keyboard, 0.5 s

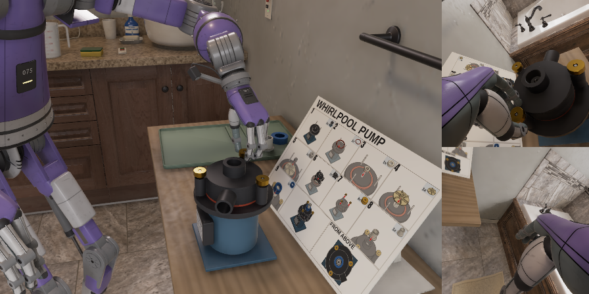R -286 374 401, 0 100 0, 89 0 -45, 96, tips 15 -12 123, 21 106 124, 4 106 125, -13 107 122. L 55 394 759, -1 100 0, -55 -1 84, 29, tips 15 -24 125, 24 -69 126, 6 -69 125, -10 -40 66. Base. Camera 596, 0 45 89, 100 -1 0

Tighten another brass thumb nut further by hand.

L> d1 w1 q56
